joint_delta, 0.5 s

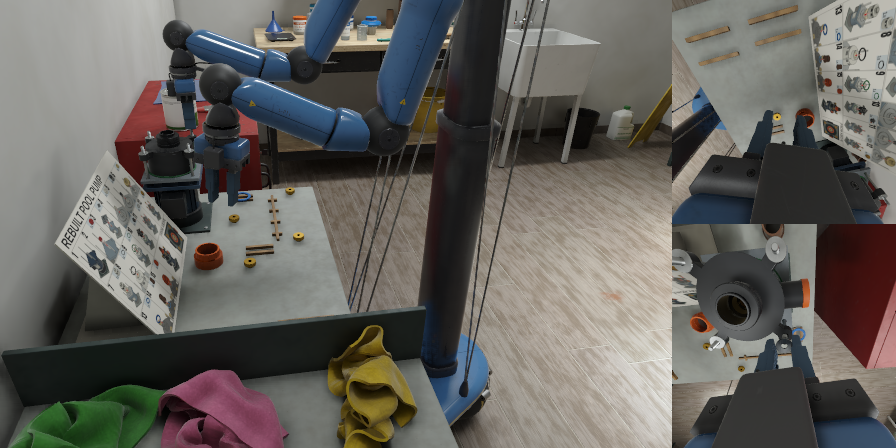R joints 7 22 89 0 -110 -8, 559 -270 267, 1 0 -100, 3 -100 0, 23. L joints -6 8 106 0 -110 68, 491 174 258, 8 0 -100, 88 -47 7, 32. Torso joints 833. Base. Camera 483 1106 724, -20 -84 -50, -97 23 1

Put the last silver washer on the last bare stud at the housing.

R500496489500516500496 B500500500
